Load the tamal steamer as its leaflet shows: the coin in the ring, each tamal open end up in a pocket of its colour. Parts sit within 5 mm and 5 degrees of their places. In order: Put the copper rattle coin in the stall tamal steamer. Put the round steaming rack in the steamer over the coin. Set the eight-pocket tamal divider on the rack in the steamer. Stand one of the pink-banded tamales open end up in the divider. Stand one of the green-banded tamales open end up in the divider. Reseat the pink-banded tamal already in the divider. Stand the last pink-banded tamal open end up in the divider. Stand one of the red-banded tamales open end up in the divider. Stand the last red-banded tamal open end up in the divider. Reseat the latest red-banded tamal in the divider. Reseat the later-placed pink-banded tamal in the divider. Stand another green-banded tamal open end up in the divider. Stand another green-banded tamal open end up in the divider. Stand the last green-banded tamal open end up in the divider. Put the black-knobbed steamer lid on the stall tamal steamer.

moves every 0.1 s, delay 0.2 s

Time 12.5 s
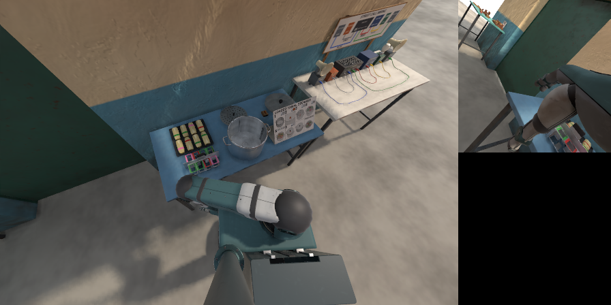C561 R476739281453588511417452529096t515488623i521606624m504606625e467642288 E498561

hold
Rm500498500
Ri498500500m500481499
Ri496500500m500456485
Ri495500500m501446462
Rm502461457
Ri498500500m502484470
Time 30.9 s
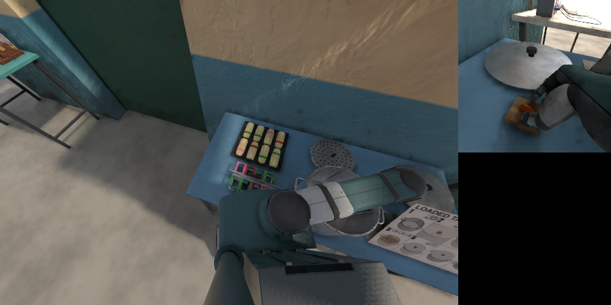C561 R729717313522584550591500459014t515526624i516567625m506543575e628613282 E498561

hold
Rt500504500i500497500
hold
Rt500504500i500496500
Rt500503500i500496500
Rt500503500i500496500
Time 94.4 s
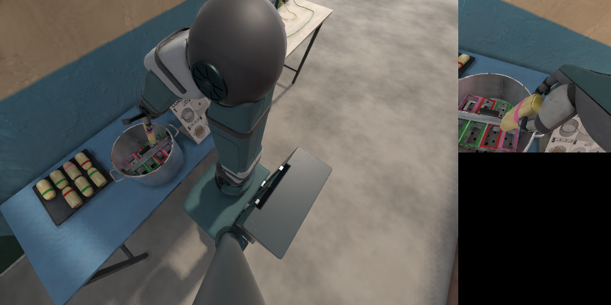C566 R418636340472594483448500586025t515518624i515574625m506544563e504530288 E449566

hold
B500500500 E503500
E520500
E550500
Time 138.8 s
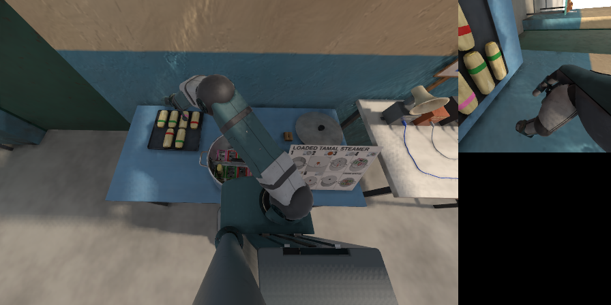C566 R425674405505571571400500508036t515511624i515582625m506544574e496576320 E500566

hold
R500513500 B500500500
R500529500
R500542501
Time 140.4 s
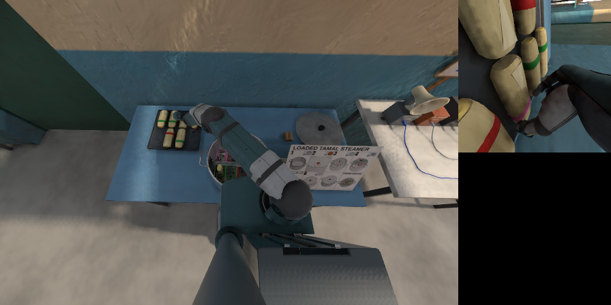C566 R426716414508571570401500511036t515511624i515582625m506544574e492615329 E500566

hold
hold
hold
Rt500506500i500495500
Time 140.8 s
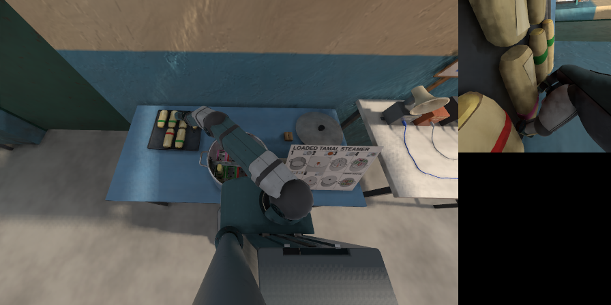C566 R426720417509571570401500513036t515511624i515582625m506544574e492621329 E500566

hold
Ri500495500
R500500500t500504500i500495500
Rt500499500i500495500
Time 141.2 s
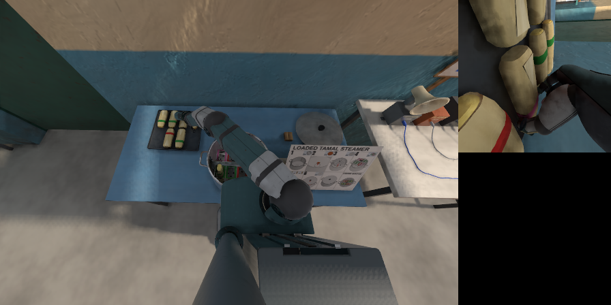C566 R426720417509571570401500512030t515516624i515578625m506544574e492621329 E500566

Rt500501500i500498500
Rt500505499i500495499m500500498
Rt501507499m500500497
Rt501508499i501494499m500500497
Rm500500497
Rm500500497
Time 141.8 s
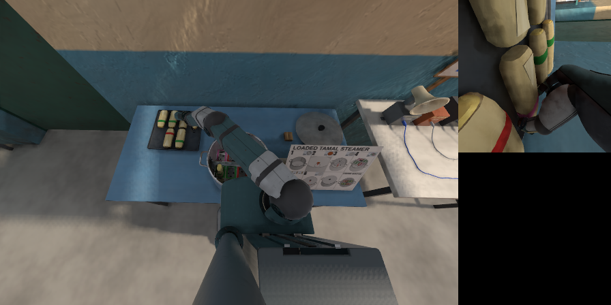C566 R426720417509571570401500512027t515517624i515574625m506544571e492621329 E500566

Rt500506500m500500497
Rm500500497
R500498499
R500487497m500501498
R499474494
R499466489500499500500
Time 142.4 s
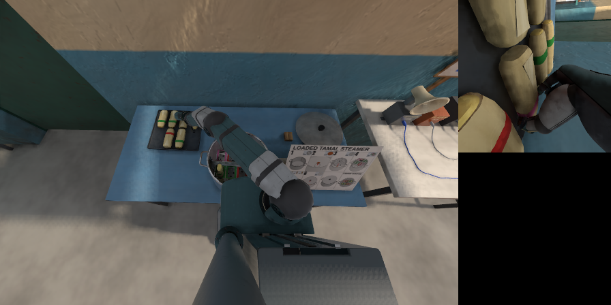C566 R426720417509571570401500512027t515517624i516575625m506544567e492620329 E500566

R500467485
R500469482500498500500
R499472478500498500500
R499475474499497499500
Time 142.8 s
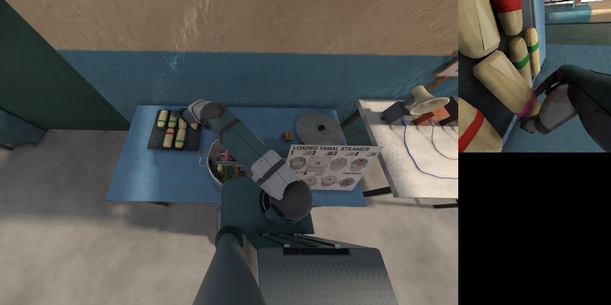C566 R426708413508571570401500511027t515518624i516574625m506545565e492606328 E500566

R500477472499497499500
R503475477498499500500
R507472482495502501500
R515472486490506501500t500507499i500494499
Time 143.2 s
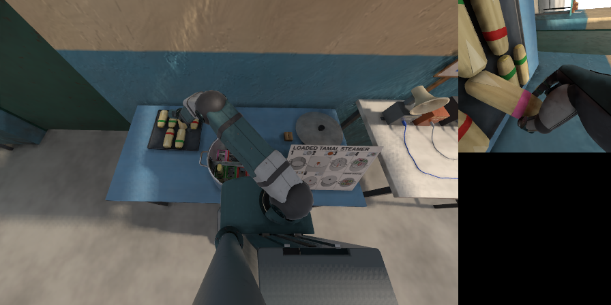C566 R426697402505571571400500507026t515518624i516574625m506545565e491591324 E500566

R521475488487509501500
R524478490486511502500
R523480491485513502500
R523480492486513503500
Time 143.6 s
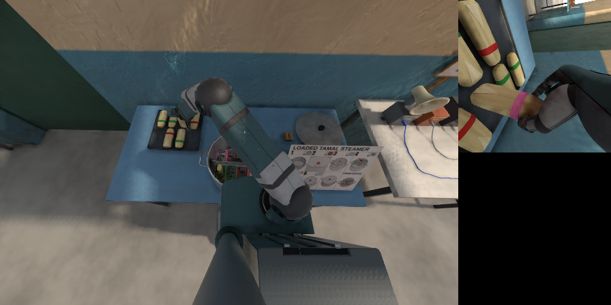C566 R431687395508578561401500514026t515519624i515574625m506545565e495576320 E500566

R523480492487514503500
R522481492487514504500
R521483493488515504500
R521484493489515505500
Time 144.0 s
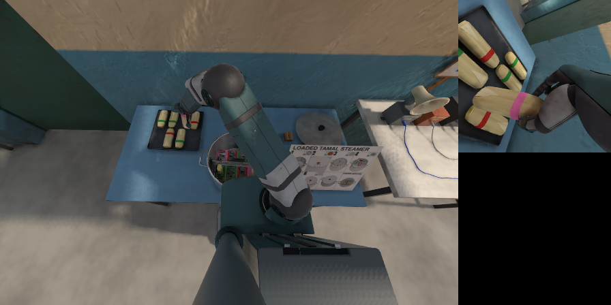C566 R441679391514589543405499532025t515519624i515574625m506545565e501566316 E500566

R520484493489515505500
R519484493490515506500
R519484493491515506500
R519484494491516506500
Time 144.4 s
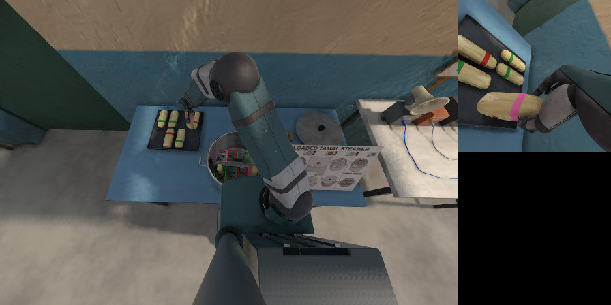C566 R449672386514596524414500551025t515519624i515574625m506545565e507558313 E500566

R519485493492516506500
R519486493493516507500
R519486493493516507500
R518486493493516507500
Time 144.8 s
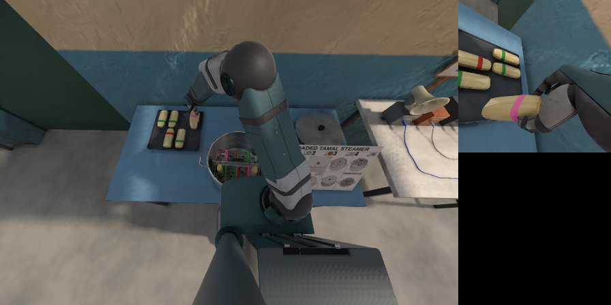C566 R455667383510599511426500567025t515519624i515574625m506545565e513552310 E500566

R518486493494516508500
R519487493495516508500
R519486493495516509500
R519486492495516509500
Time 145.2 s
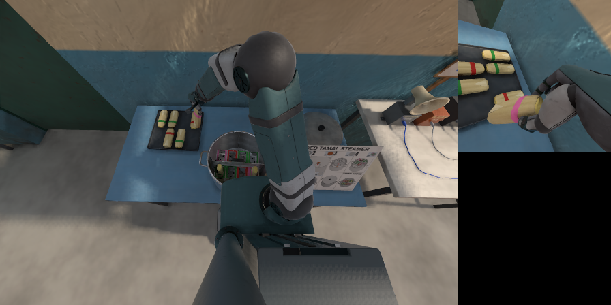C566 R463660379498600499446500584025t515519624i515574625m506545565e518546305 E500566

R519487492496515509500
R519487492497515509500
R519486492497515510500
R520486491497516510500
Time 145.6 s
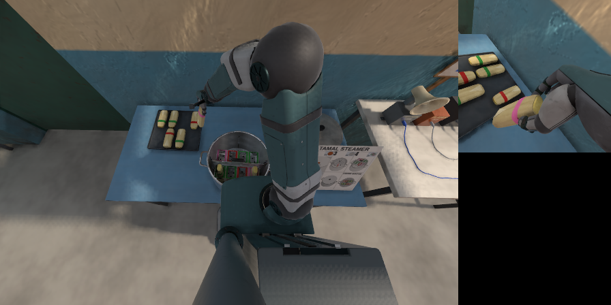C566 R471655376484599495467500594025t515519624i515574625m506545565e524541300 E500566

R521486490498515511500
R521485490499515511500
R522485490499515511500
R522485489500514511500
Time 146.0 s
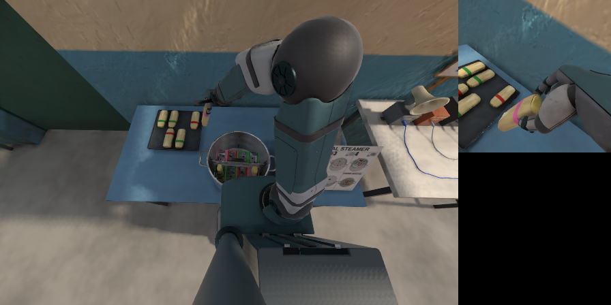C566 R477650373470595496486500599025t515519624i515574625m506545565e531536292 E500566

R522485489500514512500
R522485489501514512500
R522485489502513511500
R519487491502510509500
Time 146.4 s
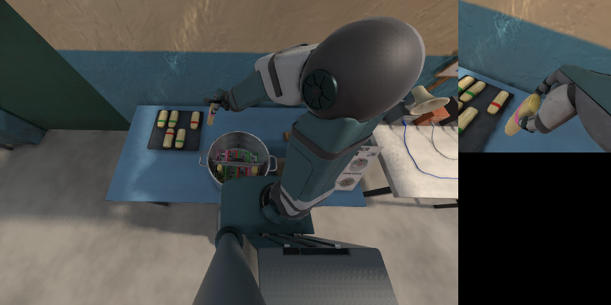C566 R485643368455589504508500600025t515519624i515574625m506545565e537532283 E500566

R514490493501508507500
R508495497501505504500
hold
R500500500500500500500
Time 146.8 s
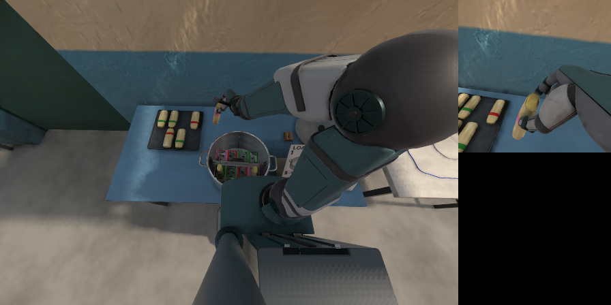C566 R493637364442580515526500597025t515519624i515574625m506545565e542530274 E500566

hold
B499500500
B491500500
B477500500
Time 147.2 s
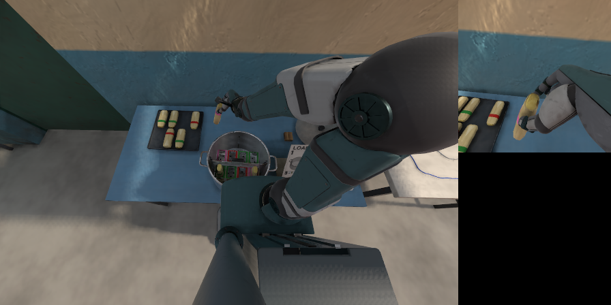C566 R494636364442580516527500596025t514519624i515574625m506545565e542530273 E500566

B461500501
B450500501
B445500501
B449500501
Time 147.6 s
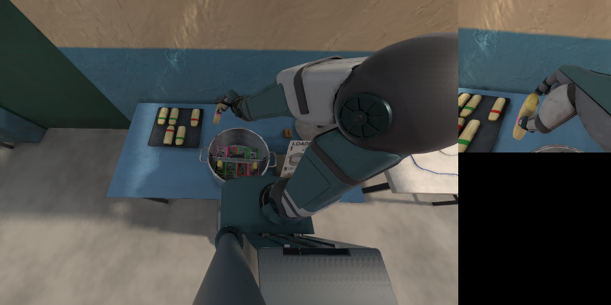C566 R494637364442580516527500596025t514519624i515574625m506545565e542530273 E500566

B459500501
B474500500
hold
hold
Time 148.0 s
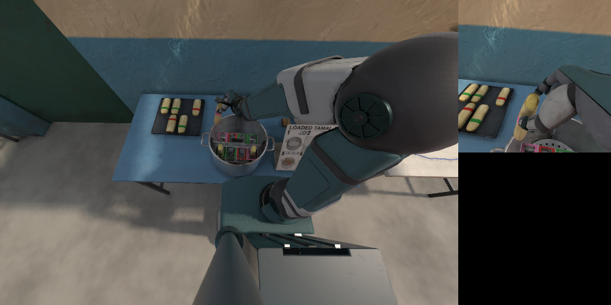C566 R494636364442580517527500596025t515519624i515574625m506545565e542530274 E500566

hold
hold
hold
Rt502506499i500494499
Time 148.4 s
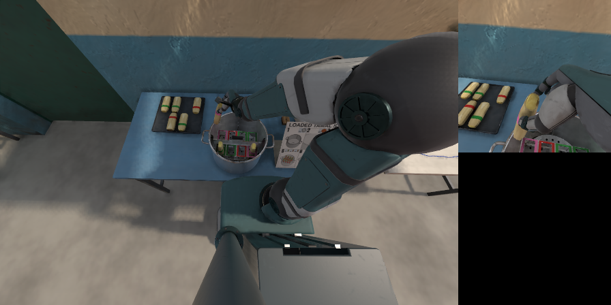C566 R494637364442580516527500596025t514519624i515574625m506545565e542530273 E500566

hold
hold
hold
R500515500499497496500
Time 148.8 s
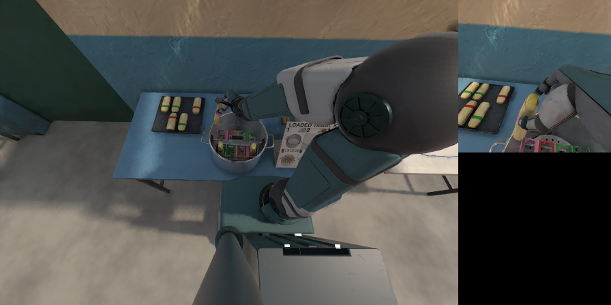C566 R494636364442580516527500596024t515520624i514574625m506545565e542530273 E500566

R500532500498493491500
R499545500498490488500
R499548500498489487500
R500541499498490489500
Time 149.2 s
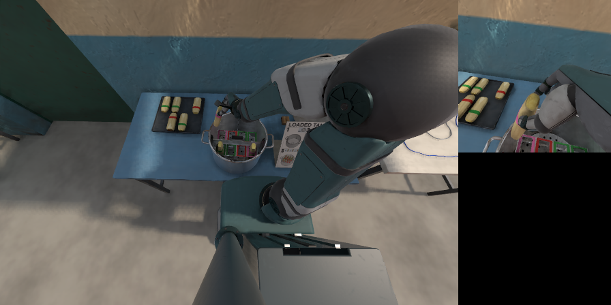C566 R494643364446583513523500597024t516520624i514573625m506545565e540531279 E500566

R501529499499493492500
R501515500500496496500
R500506500500498498500t499506499
hold
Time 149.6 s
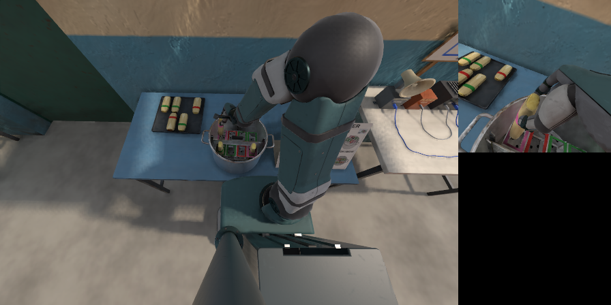C566 R495660363459591504509500600024t516520624i514573625m506545565e534536294 E500566

hold
hold
R502504500500501500500
R504508500
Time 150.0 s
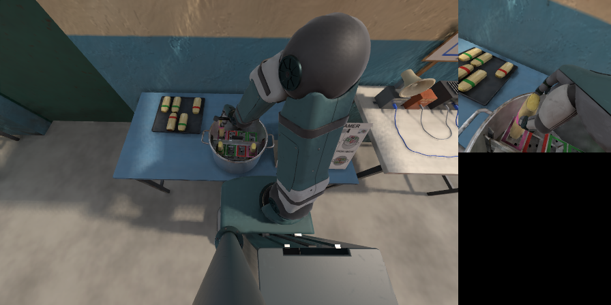C566 R494662363460592503507500600024t515520624i514574625m506545565e533537295 E500566

R505510500500501500500
R504511500500501500500
R503514500
R501517500500501500500
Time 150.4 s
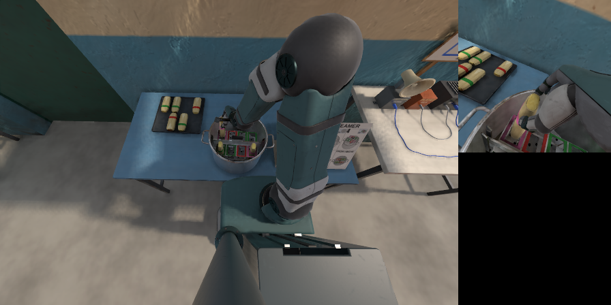C566 R496665363460592504508500600024t514520624i514574625m506545565e532538298 E500566

R500519500
R500519500
R501519500
R501520500
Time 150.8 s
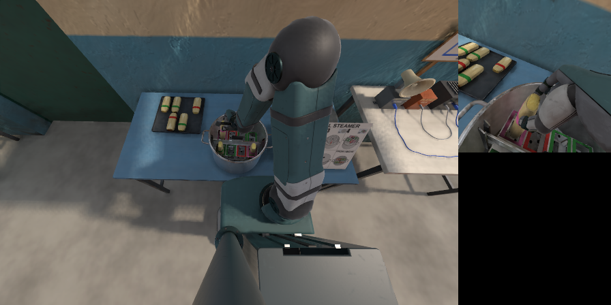C566 R496672363460592504509500600024t514520624i514574625m506545565e530542304 E500566

R501519500
R501518500
R501515500
R500511500
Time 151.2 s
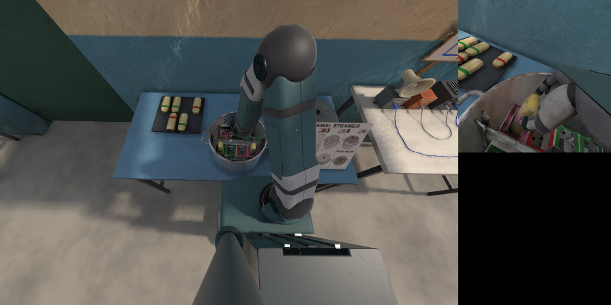C566 R496679363460592504509500600024t514520624i514574625m506545565e526548312 E500566

R500506500
hold
hold
R500502500t500503500i501497500
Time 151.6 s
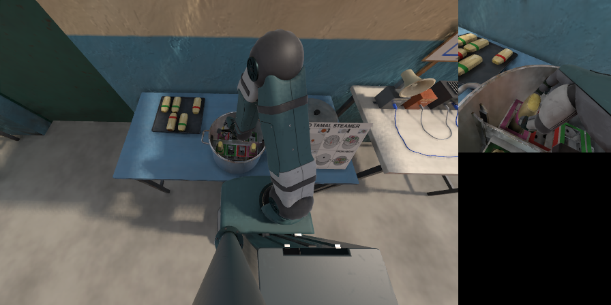C566 R496685364460592504509500600024t515520624i514573625m506545565e525551316 E500566

R499502500t499500500i500500501
Rt500498500i500502500
R500501500t500496500i500504500
Rt500496500i500504499
hold
R500499500500500500500m500499503
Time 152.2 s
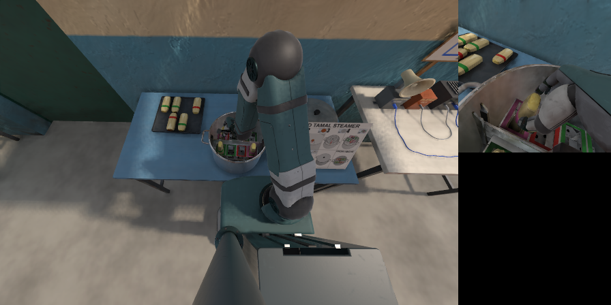C566 R496685364460592504509500600028t515517624i515576625m506545565e525552317 E500566

Rt500499500i500501500m500499504
Rm500499505
R500500500i500501501m500500505
R500493500t500497500i500503501m500500504
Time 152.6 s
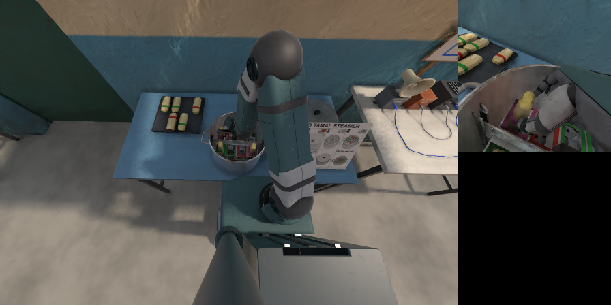C566 R496685364460592504509500600032t515515624i515579625m506544567e525552316 E500566

R500481500m500500503
R500470500
R500466500
R495465504499497498500
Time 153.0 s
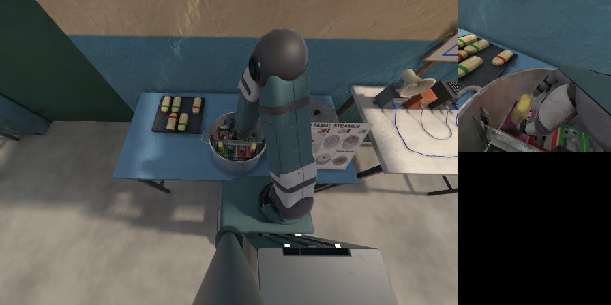C566 R496683364460592504509500600034t515513624i515581626m506544573e526549313 E500566

R488466511499492493500
R482471516500487490500
R480479518500485489500
R480487519501484489500
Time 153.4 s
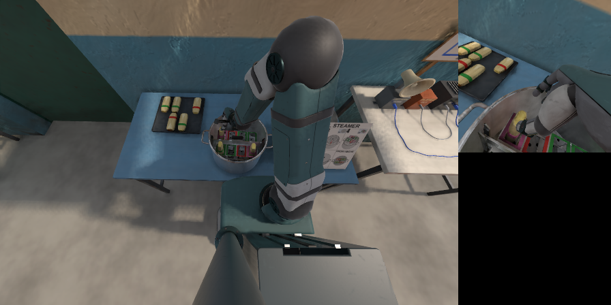C566 R495669365462593502507500600036t515512624i515582626m506544574e530540301 E500566

R480491518502484489500
R481493517502484490500
R481494516503484490500
R481496515503484490500
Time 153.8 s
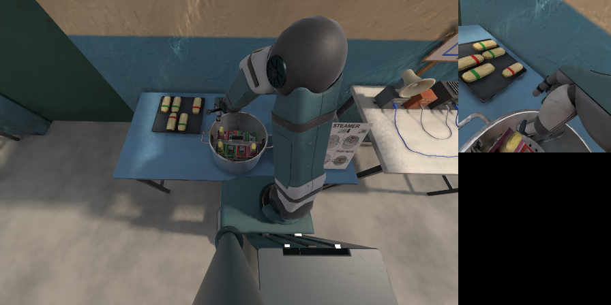C566 R487661373480598496482500598036t515512624i515582626m506544574e529540300 E500566

R481497515504484490500
R482498515505484491500
R482498515505484491500
R481499515506484491500
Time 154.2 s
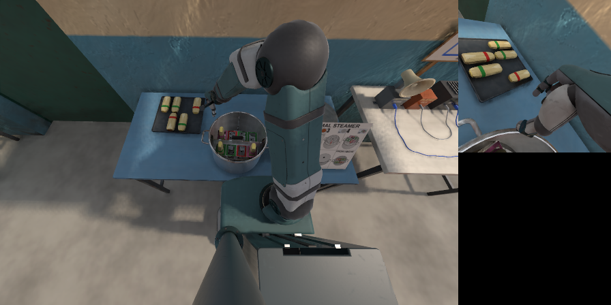C566 R480659380495600497459501591036t515512624i515582626m506544574e526542303 E500566

R481499515506484492500
R482500515507484492500
R482500515508484492500
R481500515508484493500
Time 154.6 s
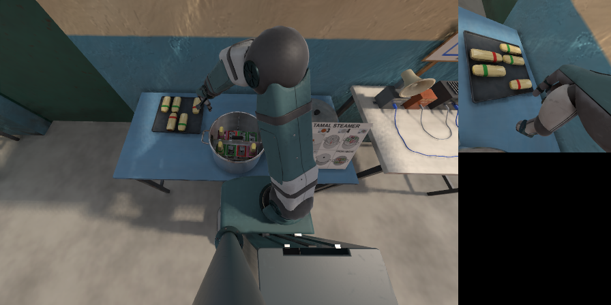C566 R473659387508600506439500579036t515512624i515582626m506544574e522546307 E500566

R481501515509485493500
R481503516509485493500
R480504517510485493500
R480507517511485494500
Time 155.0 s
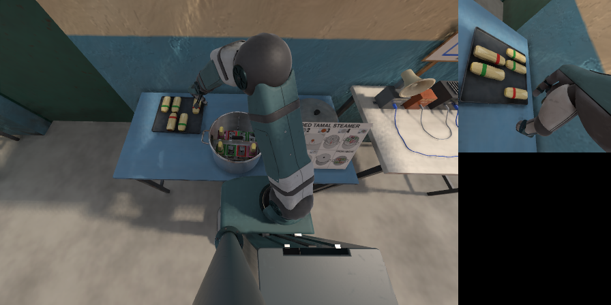C566 R466659393516597518424500565036t515512624i515582626m506544574e517550311 E500566

R479509517512486494500
R479512518512486495500
R478516519513486495500
R477524520514487495500
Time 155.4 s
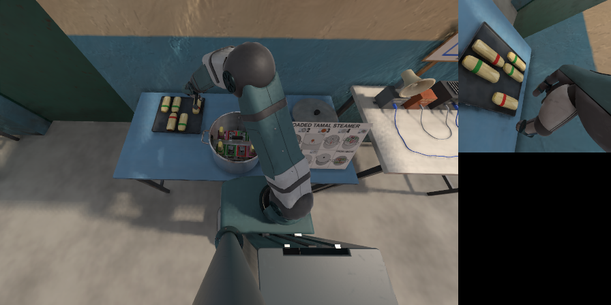C566 R458661401519591535412500547036t515512624i515582626m506544574e512556315 E500566

R477533520515488496500
R479542518514490497500
R482550515511492498500
R487554510508495499500
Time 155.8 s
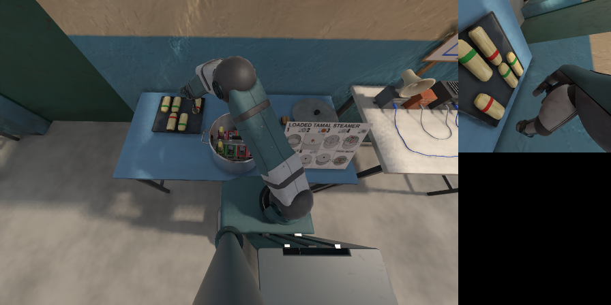C566 R448670411517580558404501528036t515512624i515582626m506544574e506568322 E500566

R492555505505497500500
R496550502503498500500
R499541500
R500526499
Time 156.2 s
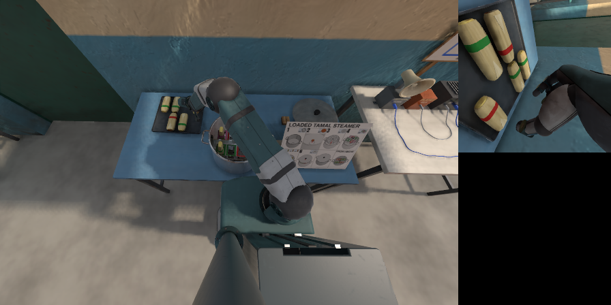C566 R442692417514572568402500519036t515512624i515582626m506544574e499587329 E500566

R500512499
hold
hold
hold
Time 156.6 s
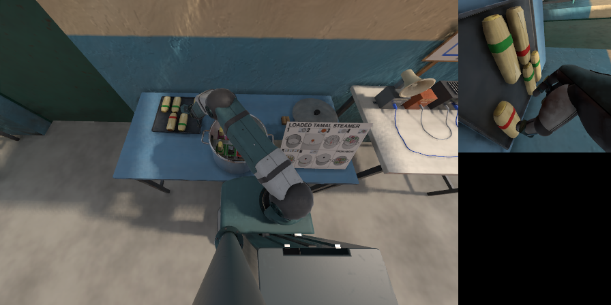C566 R442704417513571569402500519036t515512624i515582626m506544574e498597331 E500566

R501510507500501500500
R503521515
R504526517500502500500
R503522515501502501500
